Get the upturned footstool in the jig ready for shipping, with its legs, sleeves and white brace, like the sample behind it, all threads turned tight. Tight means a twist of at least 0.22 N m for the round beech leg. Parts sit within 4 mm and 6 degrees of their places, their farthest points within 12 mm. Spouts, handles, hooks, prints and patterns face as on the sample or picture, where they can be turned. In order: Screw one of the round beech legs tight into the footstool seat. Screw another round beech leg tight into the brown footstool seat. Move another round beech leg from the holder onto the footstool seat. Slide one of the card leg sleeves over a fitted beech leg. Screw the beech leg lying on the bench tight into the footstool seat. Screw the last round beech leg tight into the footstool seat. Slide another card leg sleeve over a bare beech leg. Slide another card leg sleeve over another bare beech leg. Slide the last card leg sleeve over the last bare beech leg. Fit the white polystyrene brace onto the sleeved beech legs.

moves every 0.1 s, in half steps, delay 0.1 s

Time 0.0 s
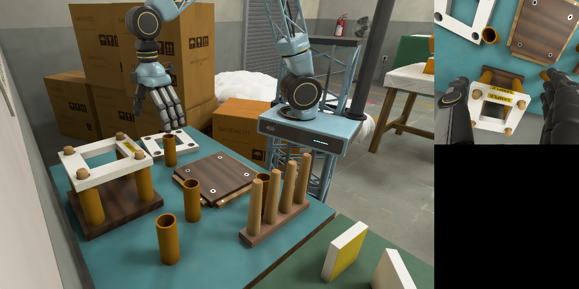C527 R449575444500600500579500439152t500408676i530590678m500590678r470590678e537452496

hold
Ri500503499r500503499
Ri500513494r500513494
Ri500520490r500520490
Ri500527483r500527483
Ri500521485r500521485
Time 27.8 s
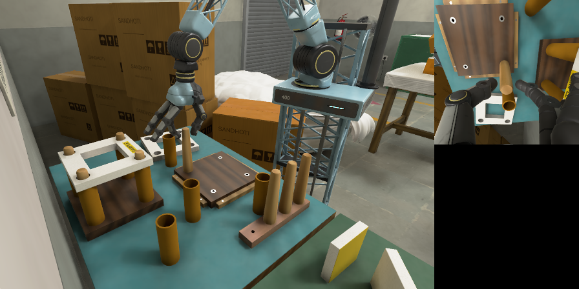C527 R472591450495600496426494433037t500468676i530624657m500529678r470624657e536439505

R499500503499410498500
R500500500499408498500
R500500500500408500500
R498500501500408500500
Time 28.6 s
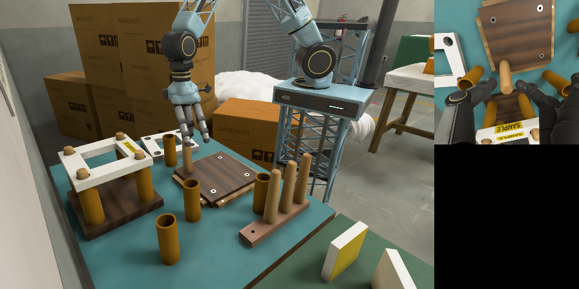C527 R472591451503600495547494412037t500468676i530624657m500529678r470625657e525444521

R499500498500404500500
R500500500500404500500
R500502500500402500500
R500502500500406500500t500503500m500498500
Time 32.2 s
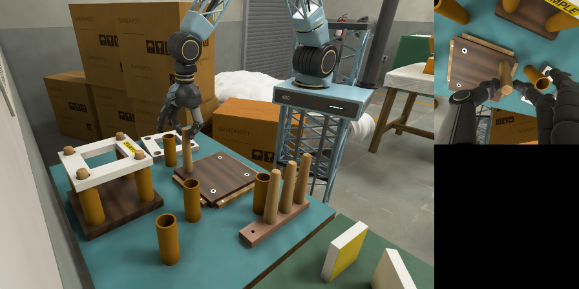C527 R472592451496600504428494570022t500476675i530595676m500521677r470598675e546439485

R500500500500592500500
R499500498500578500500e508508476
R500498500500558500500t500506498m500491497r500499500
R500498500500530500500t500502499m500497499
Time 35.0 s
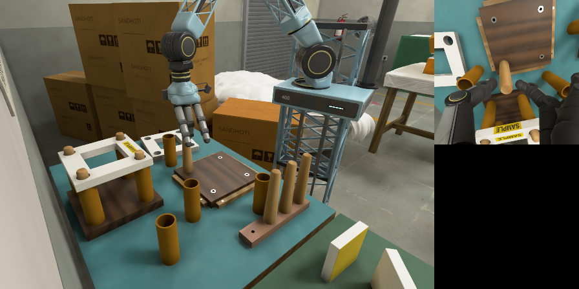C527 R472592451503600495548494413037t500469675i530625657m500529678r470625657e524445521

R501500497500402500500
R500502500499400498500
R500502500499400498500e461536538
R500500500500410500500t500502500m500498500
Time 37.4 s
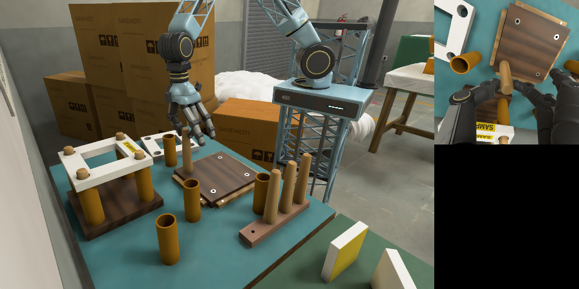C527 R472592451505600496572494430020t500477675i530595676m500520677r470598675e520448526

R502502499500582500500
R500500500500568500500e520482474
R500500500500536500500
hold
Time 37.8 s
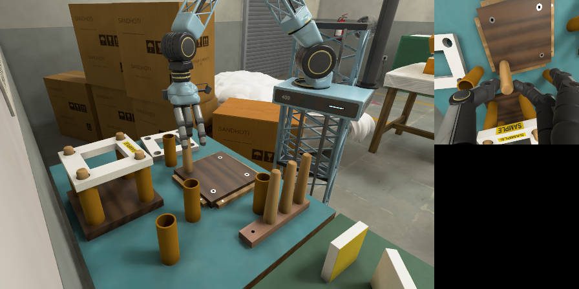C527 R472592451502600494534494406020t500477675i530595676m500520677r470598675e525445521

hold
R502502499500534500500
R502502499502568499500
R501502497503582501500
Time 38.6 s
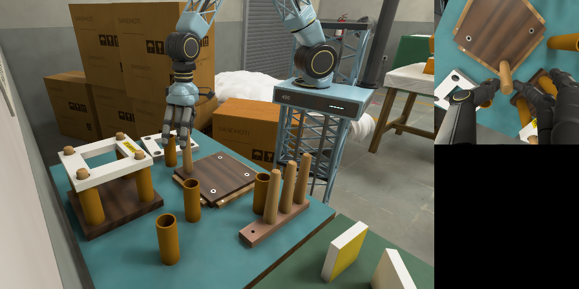C527 R472592451498600494471494405020t500477675i530595676m500520677r470598675e531441512

hold
R499502498500534500500
R499502498500570500500e518494470
R501502497500582500500
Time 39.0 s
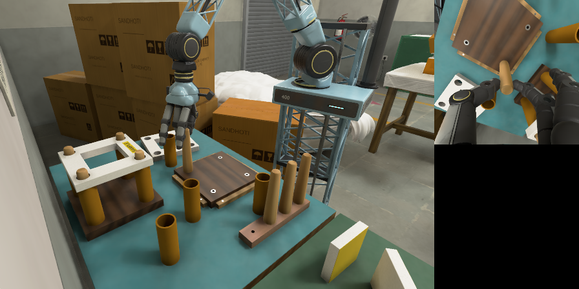C527 R472592451497600494455494411020t500477675i530595676m500520677r470598675e532440511

R502502499500578500500
R500502500500550500500
hold
hold
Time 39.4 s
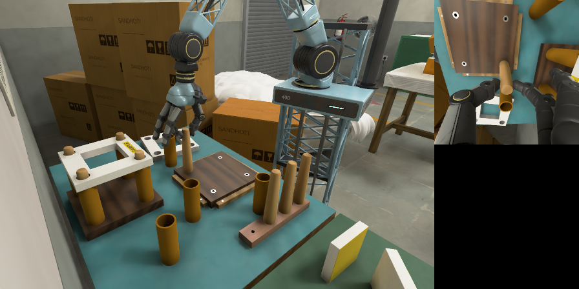C527 R472592451495600496421494440020t500477675i530595676m500520677r470598675e537439504

hold
R499502498502534499500
R499502498502570499500
R501502497500584500500
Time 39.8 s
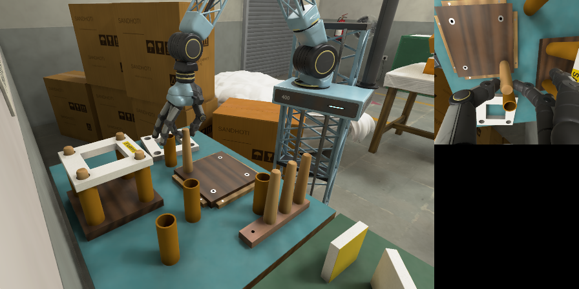C527 R472592451495600497411494454020t500477675i530595676m500520677r470598675e537439502

R502502499500578500500
R500502500500548500500
R499502498501518502500
hold
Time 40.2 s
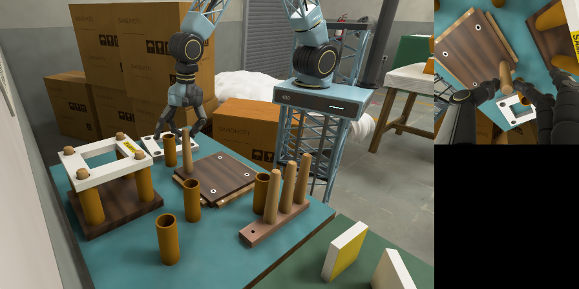C527 R472592450494600500400494498020t500477675i530595676m500520677r470598675e542438495

hold
R500502500500534500500
R500502500499568498500
R499502498500582500500e510504468
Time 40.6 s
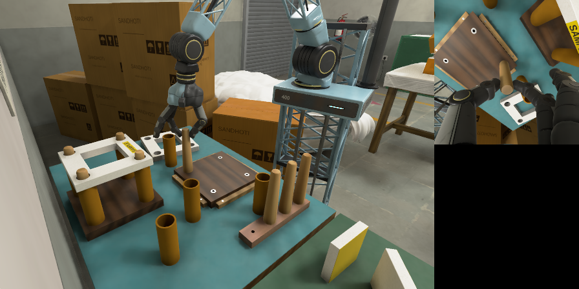C527 R472592451494600501401494516020t500477675i530595676m500520677r470598675e542438493

R499502498502578499500
R500502500500550500500
hold
R500502500500502500500
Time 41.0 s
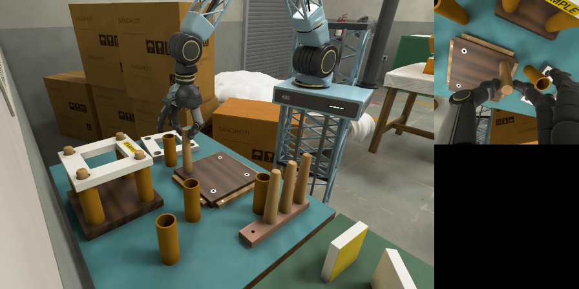C527 R472592451495600503418494557020t500477675i530595676m500520677r470598675e545439487

hold
R500502500500506500500
R500502500500534500500
R500502500500566500500
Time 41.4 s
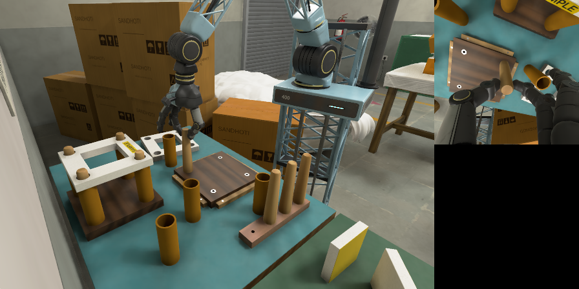C527 R472592451495600504424494565020t500477675i530595676m500520677r470598675e545439486

R499502498500582500500
R499502498500578500500
R500502500500550500500
hold
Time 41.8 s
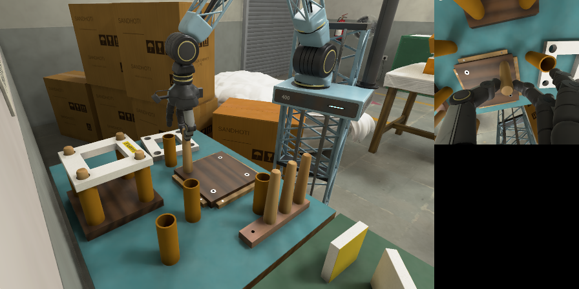C527 R472592450497600505462494592020t500477674i530595676m500520677r470598675e547440481

hold
hold
R505502502502520499500
R505502502502534499500
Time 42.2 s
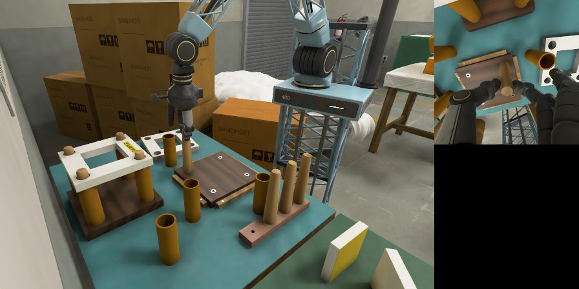C527 R472592450498600506467494594020t500477674i530595676m500520677r470598675e547440480

R505502502499526498500
R507502501499512498500
hold
hold
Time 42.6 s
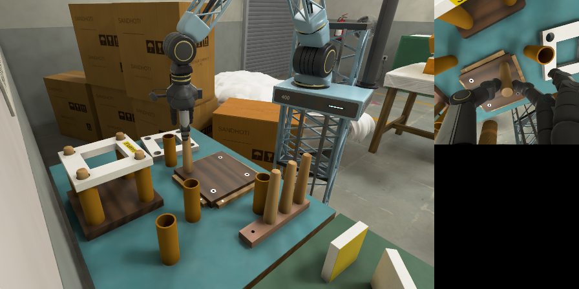C527 R471592450499600506481494598019t500478674i530595676m500520677r470598675e548441478

R510502502500500500500t500520492m500468485
R510500502500498500500t500507498m500488496
Rt500499500m500500501
R507496501501498497500m500501500
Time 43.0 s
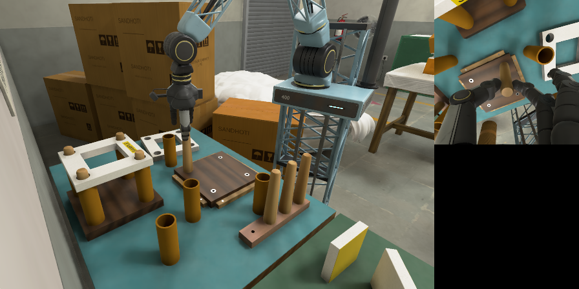C527 R471592450498600506480494598021t500477675i530595676m500521677r470598675e548441478

R507480501t500499500
R504458500500496500500m500499499
R511438494500488500500t500498499m500501499
R520434483500474500500t500493500i500510495m500506499r500509495
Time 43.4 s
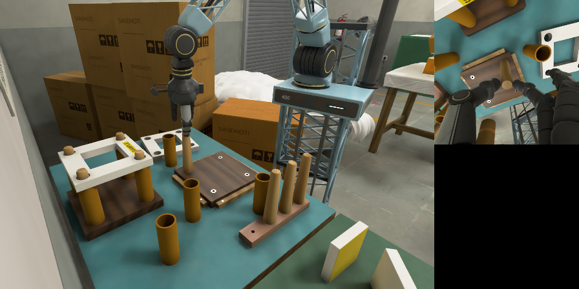C527 R473586450498600506477494597024t500476675i530595676m500523677r470598675e550439479

R542456460500446500500t500493501i500519489m500507501r500516491
R562482438500422500500t500494501i500520488m500506501r500520487e527482522
R574498427500408500500i500518488r500516488
R578502425500402500500i500512491
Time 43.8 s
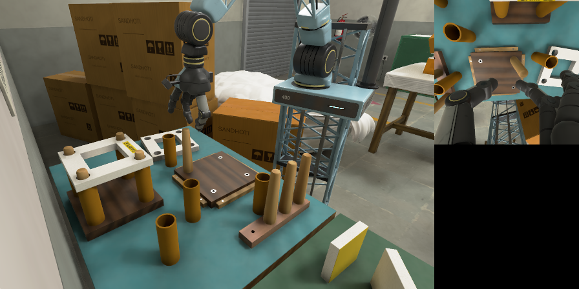C527 R485578438495600504430493571038t500469675i530616664m500530678r470617664e559433486

R582504423501402497500i500508494r500508493
R581504421499402498500r500505496
R577506423499402498500t500499500i500502498r500505496
R579504427499402498500r500504496
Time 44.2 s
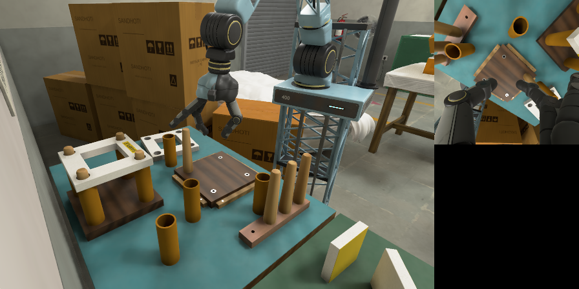C527 R500579423494600501401493513039t500468675i530624657m500530678r470622660e562432486

R580504424499402498500r500502498
R579504422499404498500r500503497
R577504423499404498500
R577504423499402498500
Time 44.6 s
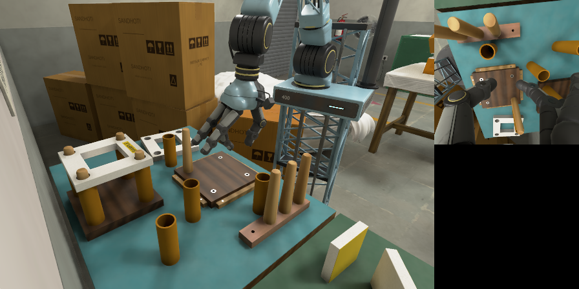C527 R520580405495600497424494436039t500468675i530624657m500530678r470622659e562433483

R576506426499404498500e476514485
R574506430499410498500e473518483
R556504443499430498500
R539502459499454498500
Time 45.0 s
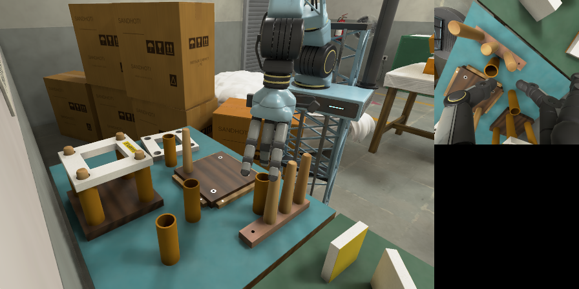C527 R534581391498600495474495404039t500468675i530624657m500530678r470622659e559435480

R521500480499478498500
R506500495
hold
hold
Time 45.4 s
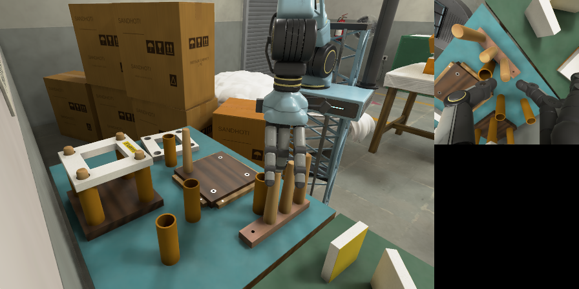C527 R538581387499600495489495401039t500468675i530624657m500530678r470622659e557437477

R498516501497502499500
R498530501
R498542501
R500544500m500499500r500502498
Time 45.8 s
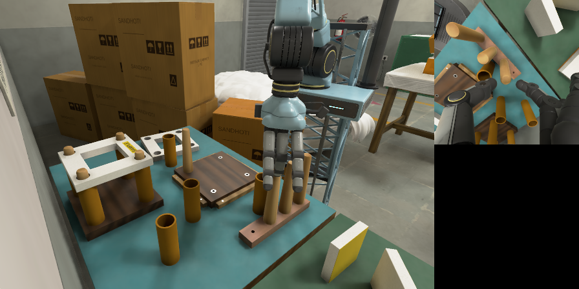C527 R538585387500600493488493401039t500468675i530624657m500530678r470622659e556438476

R502538499t500504500m500495500
R500526500t500507500m500492500
R499514503t500510500m500490500r500503497
Rt500501501m500499500
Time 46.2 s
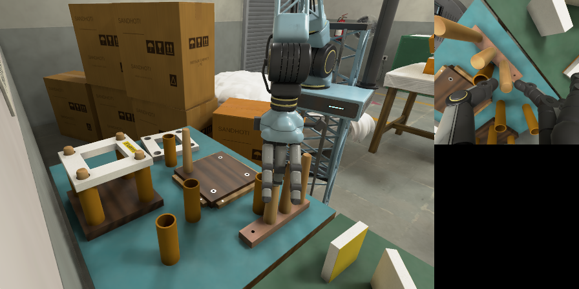C527 R538593387500600494488494401030t500472675i530624657m500525678r470621660e553441472

R500500500t500503499i500498502m500494498r500502498
Rt500508497i500494505m500486495r500499501
Rt500514495i500493506m500478492r500496504
Ri500492506r500493505
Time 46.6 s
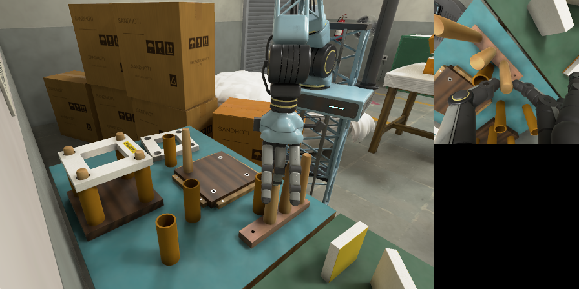C527 R538593387500600494488494401022t500475675i530621660m500520677r470619662e553441472

R501496502i500492506r500492506
R500482500i500492506r500492505
R498464501500498500500i500492505r500492505
R488446502500484500500t500513496i500492505r500493505
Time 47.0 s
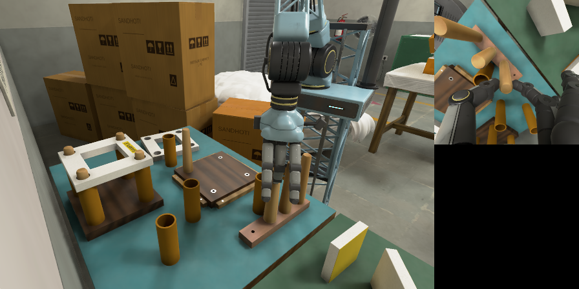C527 R537589387499600493488493401021t500475675i530610668m500520677r470608670e554440474

R477442503500468500500i500492505r500492504
R460458505500448500500i500492505r500495503
R448480509500432500500i500492504r500499500
R444492514500424500500r500497501
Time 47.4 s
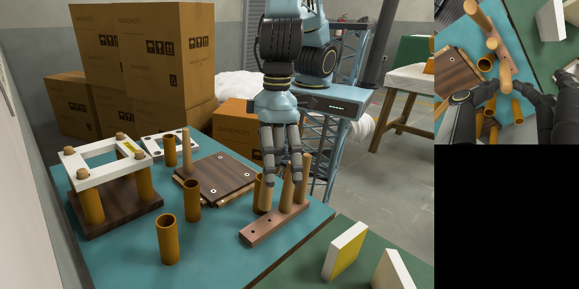C527 R531580388501600494518494402021t500475675i530602673m500520677r470601674e552438480

R447494524500422500500i500496502r500497501e438518537
R451496532500420500500i500497501r500496502
R453498536500420500500i500497501r500496502
R454498538500420500500
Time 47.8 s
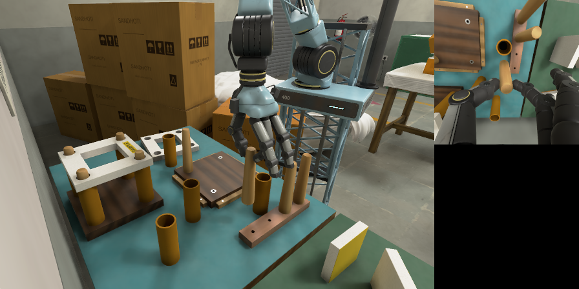C527 R519579395505600495575493434021t500475675i530595676m500520677r470598675e537443490

R457498538500420500500
R459496542500418500500
R460498544500416500500
R459498547500416500500
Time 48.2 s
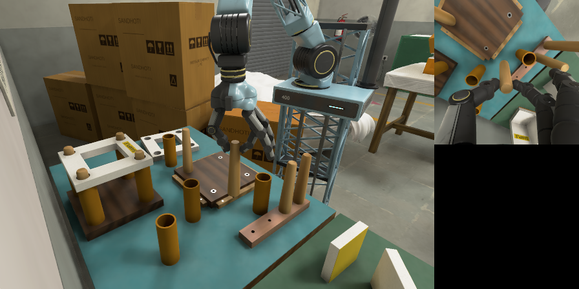C527 R511579402506600498598493482021t500475675i530594676m500520677r470596676e529446497

R459498547501416502500e456524553
R459498547501422502500e459522551
R462498543500440500500
R470498534500460500500
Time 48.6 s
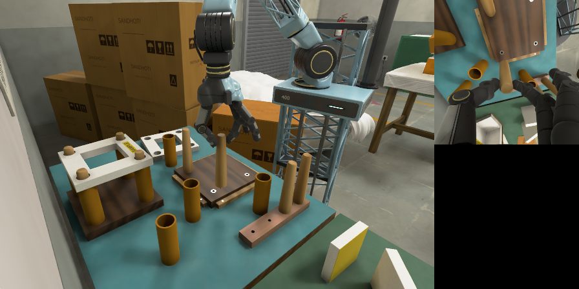C527 R502578413506600502591494541021t500475675i530594676m500520677r470596676e520450508

R486498516500480500500
hold
hold
R500500500
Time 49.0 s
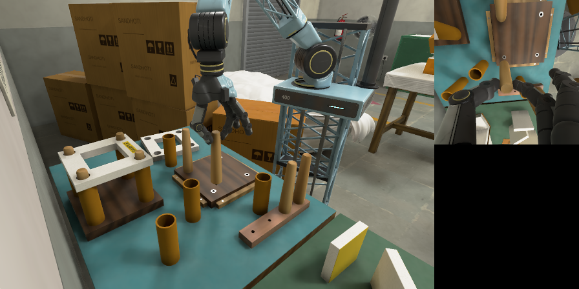C527 R499578416506600502585494553021t500475675i530594676m500520677r470596676e517452513

hold
hold
R500498500
hold
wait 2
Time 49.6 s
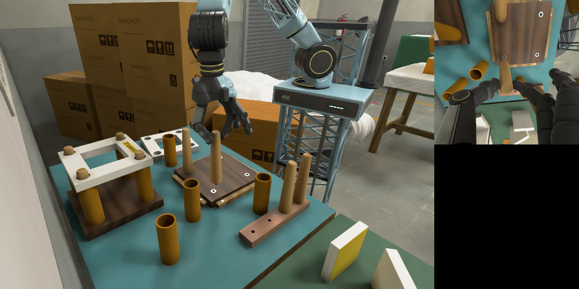C527 R499578416505600502585494552021t500475675i530594676m500520677r470596676e517452513

R496512509501500502500
R491526518
R491534521
R492536515
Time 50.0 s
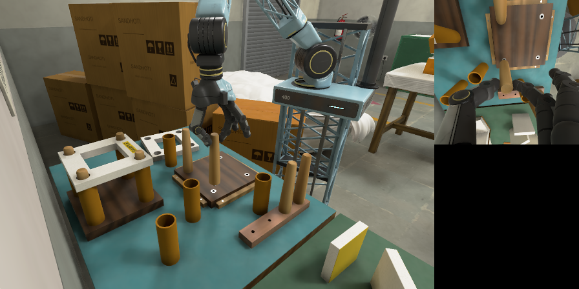C527 R498582418505600503585494552021t500475675i530594676m500520677r470596676e517452513

R497530508
R499520503
R501516502
R500516500
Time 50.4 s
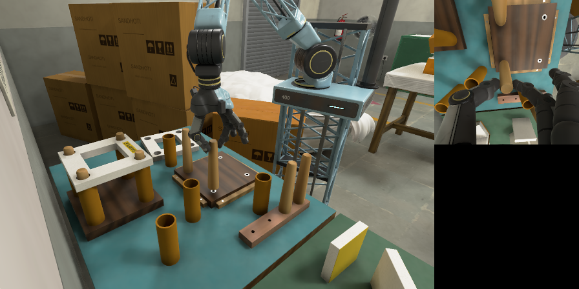C527 R497588420505600503585494552021t500475675i530594676m500520677r470596676e514455513

R500516500
R500514500
R500508500
hold
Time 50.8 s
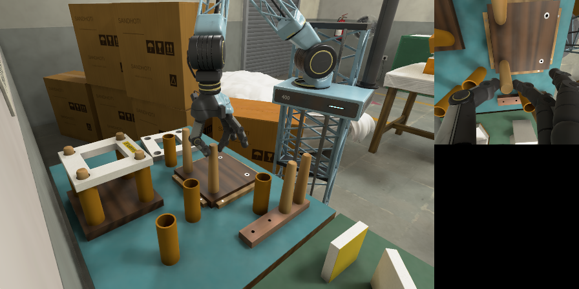C527 R497591420505600503585494552021t500475675i530594676m500520677r470596676e513456511

hold
R500502500502520499500t500511496m500483494r500499500
R500500500502542499500t500510497m500485495
R502500499500568500500m500486495
R501502502499588503500t500509497m500487495
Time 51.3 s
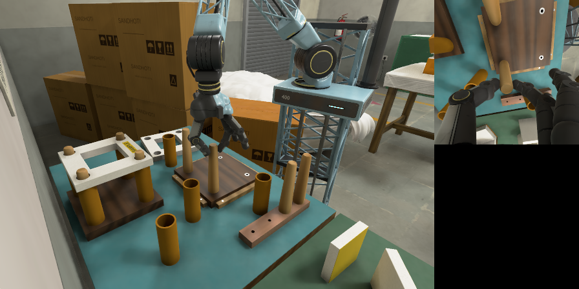C527 R497591420506600502594494533021t500475675i530594676m500520677r470594676e516453509

R501502502501598502500m500487496
R500500500500600500500t500508497m500488496
R501500502500600500500e537476480
R501502502500598500500
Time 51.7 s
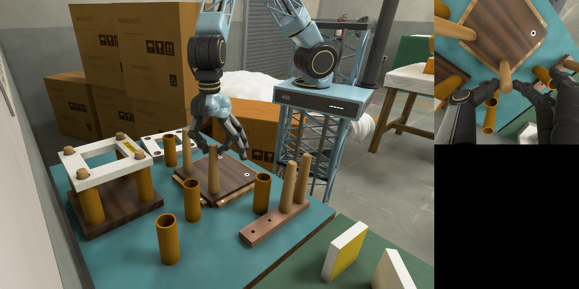C527 R497591419505600499595495471022t500475675i530594676m500520677r470594676e523448505

R501502502500596500500
R503500501498596501500
R503500501498594501500
R503500501500594500500
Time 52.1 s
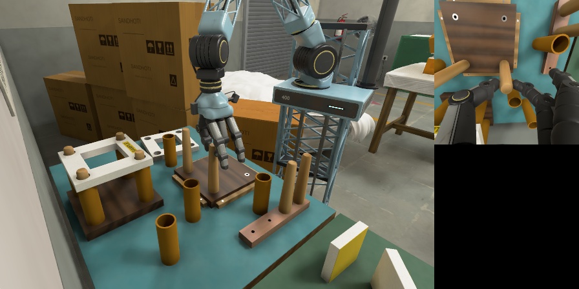C527 R497591420503600495551494414022t500475675i530594676m500520677r470595676e532443500

R503502501500594500500
R503500501500592500500
R503500501500590500500
R502502499500590500500t500508498m500489496
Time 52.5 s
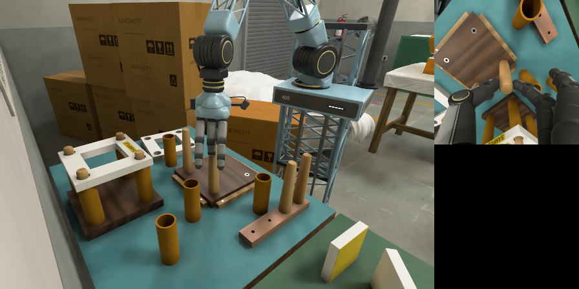C527 R496591420499600494483494402022t500475675i530594676m500520677r470595676e541439493

R502502499500590500500
R502500499500590500500
R502502499501590502500
R504502498501590502500
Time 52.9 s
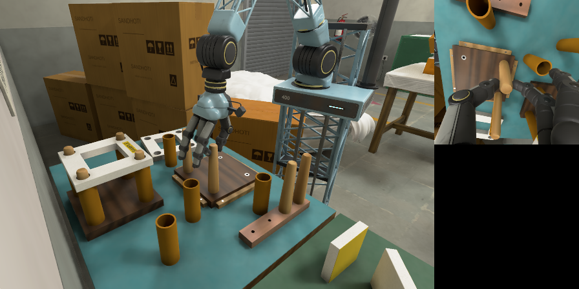C527 R496591420495600496425494434022t500475675i530594676m500520677r470595676e549438485

R504500498500590500500
R502502499500590500500e523502470
R502502499500590500500
R502502499500590500500
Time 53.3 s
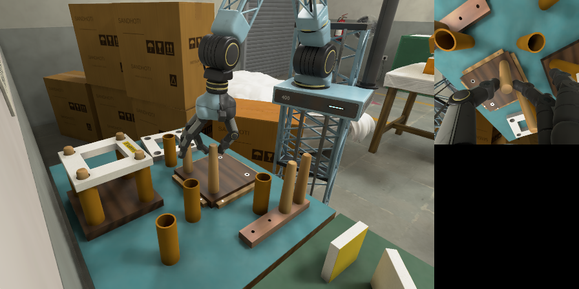C527 R497591420494600500400494496022t500475675i530594676m500521677r470595676e555438478

R501502497500592500500
R501502497501596502500
R502502499501598502500
R502502499500598500500
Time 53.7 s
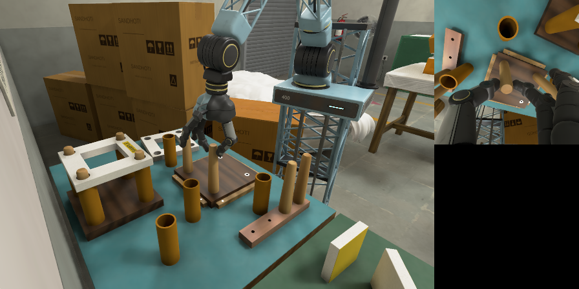C527 R497591420495600504422494562022t500475675i530594676m500521677r470595676e561439471

R501502497500598500500
R499502498500588500500
R500502500500570500500
R500502500500544500500t500503499m500493498
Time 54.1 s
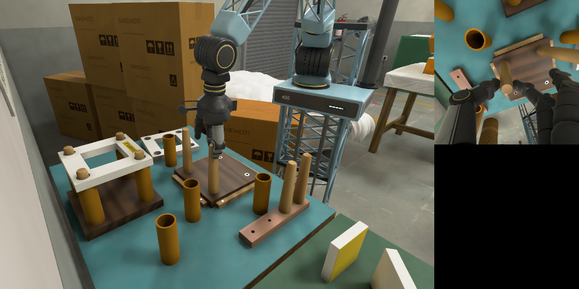C527 R497591420498600506481494598022t500476675i530594676m500521677r470595676e565441464

R500502500500514500500t500499500m500499500
R502502499500492500500m500501500
R500502500500478500500t500499500
R500502500502456499500t500499500m500501500
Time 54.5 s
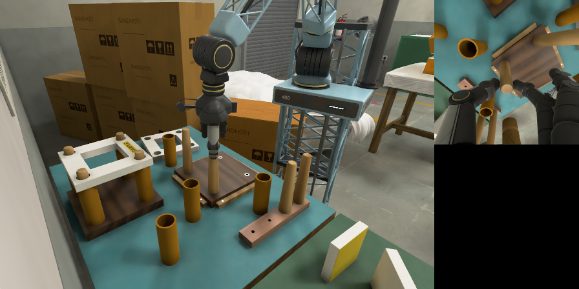C527 R497591420499600506498494600024t500475675i530594676m500522678r470595676e566442462

R500500500502426499500t500498500
R500498500500406500500t500495500m500504500e476488535
R501498502500400500500t500496500
R501500502500402500500t500498500
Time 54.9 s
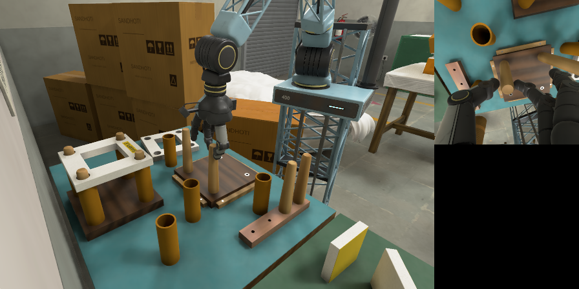C527 R497591420496600506443493582031t500472675i530594676m500525678r470595676e562439468

R500500500500406500500t500499500i500514493m500502500r500514493
R500500500499408498500t500499500i500520489m500502500r500520489
R501500502499408498500i500520488r500522486
R498500501500408500500i500515489r500515489
